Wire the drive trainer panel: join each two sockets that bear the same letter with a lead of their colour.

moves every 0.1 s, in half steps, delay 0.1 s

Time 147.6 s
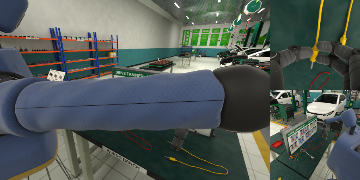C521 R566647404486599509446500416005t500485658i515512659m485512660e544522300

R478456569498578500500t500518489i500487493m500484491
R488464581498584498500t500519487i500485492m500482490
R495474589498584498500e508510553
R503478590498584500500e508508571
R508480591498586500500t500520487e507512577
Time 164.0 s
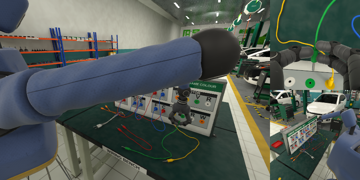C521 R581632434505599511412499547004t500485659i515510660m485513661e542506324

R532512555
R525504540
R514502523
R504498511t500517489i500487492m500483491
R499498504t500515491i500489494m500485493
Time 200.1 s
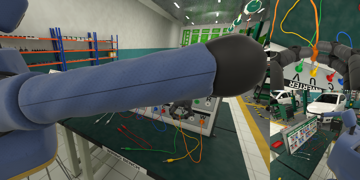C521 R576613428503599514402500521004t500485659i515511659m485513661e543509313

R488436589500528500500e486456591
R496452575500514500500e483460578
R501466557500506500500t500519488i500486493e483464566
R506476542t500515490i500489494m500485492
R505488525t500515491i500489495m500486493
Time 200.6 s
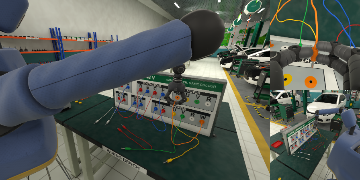C521 R574599450505599512410500544004t500485659i515511659m485513661e538494336

R502496513
hold
hold
R496496499500500498500
R496496501
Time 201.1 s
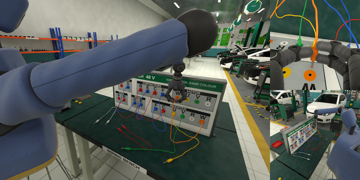C521 R575598454506599512410500544005t500485659i515511660m485512661e537494340

hold
hold
R505494507
R509492516498498502500
R512494523
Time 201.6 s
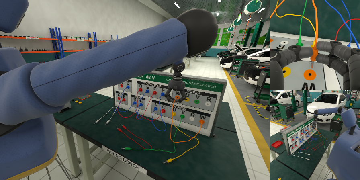C521 R575597454506599512410500544005t500485659i515511660m485512661e537494340

R513496527
R512500523498500500500
R509502518
R507500518
R510496520
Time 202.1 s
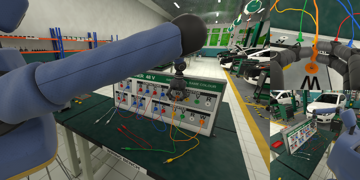C521 R580598461505599510410500543005t500485659i515511660m485512661e536495350

R510496522
R511496525t500516490i500488493m500485492
R511496525t500518489i500487493m500484491
R511496525t500520487i500485491m500482489
R510496522t500520486i500484491m500481489
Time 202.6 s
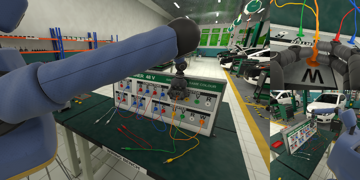C521 R582598465505599510410500543005t500485659i515511660m485513661e535496356

R509496518t500520486
R509496518
hold
hold
R502496509t500518488i500486492m500483490
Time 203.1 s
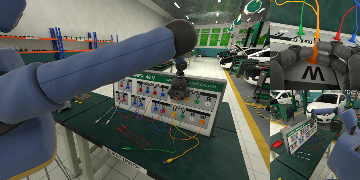C521 R583598466505599510410500544004t500486659i515512660m485513661e534497359

R498496500t500507494i500496496m500493494e499494496
R498496498t500495498i500507499m500505498
R496494499t500491500i500511501m500509499
R493488496t500490501i500511502m500510501
R486482487t500494501i500506501m500510501
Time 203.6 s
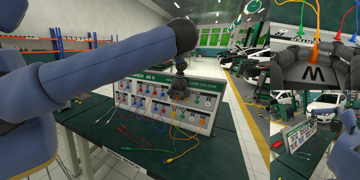C521 R583598466505599510410500543017t500479658i515519659m485518659e534495357

R478476475t500498500m500507501
R470472464500498500500m500501500
R459468449500494500500m500498500
R443464440500488500500
R421466434500476502500e502476419
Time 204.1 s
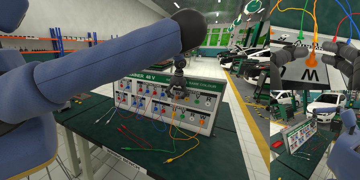C521 R577592458506599511409501542026t500475658i515523660m485524660e535491346

R401474434500464502500e499478412
R386494445502458500500e501488423
R379516462502456502500e503502444
R379536482500454502500e506514471
R382550497502452502500e508520491
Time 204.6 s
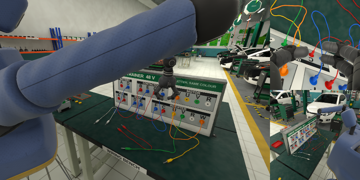C521 R551589442503599514401501511025t500476658i515523660m485523660e535485324

R384562510502452502500
R387568514501454504500
R390572521501454504500
R397572525504454503500
R401576527504454503500e510538553
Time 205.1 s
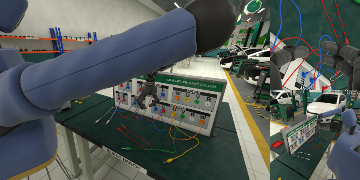C521 R521606444496599514405501468025t500476658i515523660m485523660e538492328

R403580528502454502500e508538563
R404584530502456502500e506544571
R409586529504458503500e504552572
R417588527504468503500e505560566
R426590524502478502500e503564566
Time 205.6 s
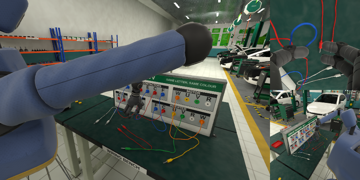C521 R495629452488599512427500432025t500476658i515523660m485523660e539502347

R443582519e501560557
R461568513502496500500
R479546504
R490530500
R496512501
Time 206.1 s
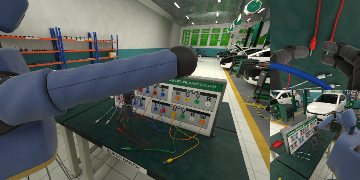C521 R482650456486598511435500424025t500476658i515523660m485523660e539516360

hold
hold
hold
Rt500497500i500503500m500503500
hold
Rt500498500i500502500m500502500
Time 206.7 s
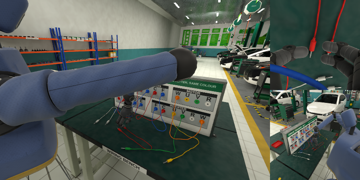C521 R482651457486598512435500424028t500474658i515524660m485524660e539517361

hold
Rt500497500i500503500m500503500
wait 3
Rt500497500i500503500m500503500
Rt500497500i500503500m500503500
hold
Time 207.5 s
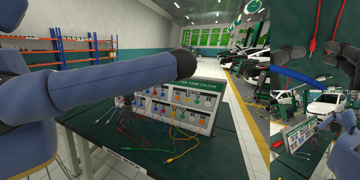C521 R482651457486598512435500424037t500470658i515529660m485529660e539517361

hold
Rt500497500i500503500m500503500
Rt500496500i500504500m500504500
Rt500497500i500503500
hold
Rt500498503i500503504m500503504
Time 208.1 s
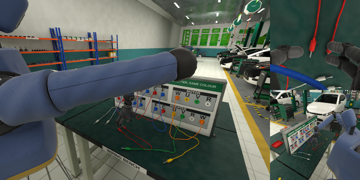C521 R482651457486598512435500424048t500464658i515534660m485534660e539517361

Rt500498504
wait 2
Rt500498503i500503505m500503505
Rt500497505
hold
Rt500499502
Rt500497503i500503504m500503504
Rt500497504i500503504m500503504
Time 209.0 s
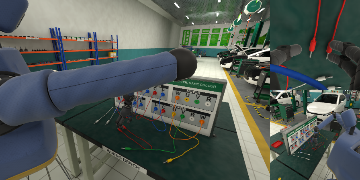C521 R482651457486598512435500424059t500459668i515541669m485541669e539517361

hold
Ri500500502
Rt500497505i500502505m500502505
Rt500496505i500503505m500503505
hold
hold
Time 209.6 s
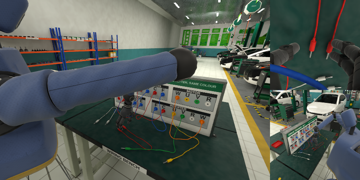C521 R482651457486598512435500424073t500452676i515547678m485547678e539517361

R498496500
R498486500
R498474498
R499464496
R499460496
R501456496e496468487
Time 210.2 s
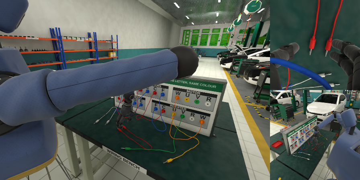C521 R482647456486598512435500424073t500452676i515547678m485547678e539514359

R501452496
R499450494
R499452494
R501456496
R501458496
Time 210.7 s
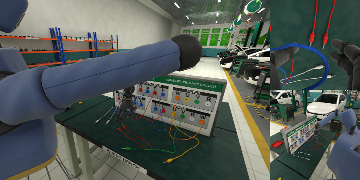C521 R483635454486598512435500424073t500452676i515547678m485547678e538506354

R499462496
R498470498
R498482500
hold
hold
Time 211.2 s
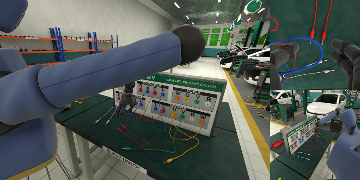C521 R484626453486598512435500424073t500452676i515547678m485547678e538501351

hold
hold
hold
R496498499
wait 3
R498488498
R502474492t500501500i500499500m500499500e497482485
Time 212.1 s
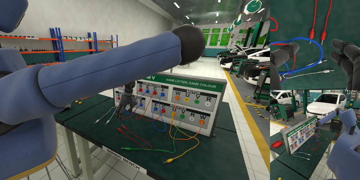C521 R484626453486598512435500424073t500452676i515547678m485547678e538501351

R504458489t500505500i500496500m500496500
R503448486t500503495i500496495m500496495
R494446480t500506499i500495499m500495499
R482448476t500514497i500490498m500490498
R467460469t500502493i500498493m500498493
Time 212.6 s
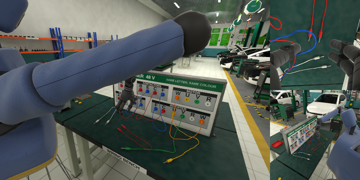C521 R484615449486598512435500424061t500458674i515542676m485542676e537494345

R456476465t500502499i500499499m500499499e496484479
R453492468t500493498i500505497m500505497e496488489
R454506473t500499494i500499493m500499493e501502496
R463516479i500499493m500499493
R474518485t500502494i500497493m500497493
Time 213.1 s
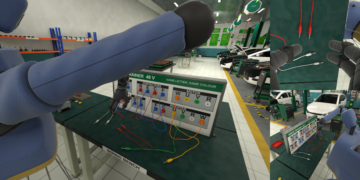C521 R473612440486598512435500424055t500460667i515538668m485538667e535489341

R485512493t500501496i500499496m500499496
Rt500501497
Rt500502503i500497499m500497499
Rt500499503i500500499m500501500
Rt500501501i500499500m500499500
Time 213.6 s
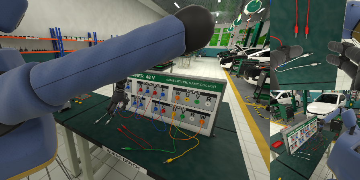C521 R471614439486598512435500424050t500463664i515535662m485535662e536491342

R498498500t500500497i500501500m500501500
hold
Ri500501500
hold
hold
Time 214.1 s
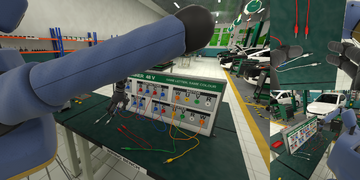C521 R471614439486598512435500424050t500463661i515536662m485536662e536491341

hold
hold
hold
hold
hold
